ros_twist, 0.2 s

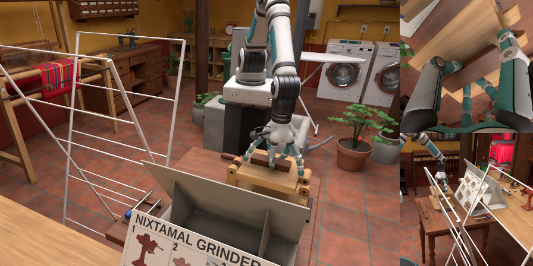R 547 179 161, -1 0 -100, -99 14 1, 38, tips 0 -28 146, 89 -29 145, 14 22 146, -14 22 145, -89 -29 145. Base. Camera 1343 195 649, -84 -30 -45, -33 94 0

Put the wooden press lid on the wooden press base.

twist: {linear: {x: 0.000, y: 0.025, z: -0.122}, angular: {x: 0.00, y: -0.02, z: 0.13}}
gripper: {position: 0.022}
thumb: {thumb_x: 0.000, thumb_y: 0.000, thumb_z: 0.000}
index: {index_x: 0.000, index_y: 0.000, index_z: 0.000}
middle: {middle_x: 0.006, middle_y: -0.003, middle_z: -0.002}
ring: {ring_x: -0.005, ring_y: -0.006, ring_z: 0.000}
little: {little_x: 0.000, little_y: 0.000, little_z: 0.000}
cmd_vel: {linear: {x: 0.000, y: 0.000}, angular: {z: 0.00}}
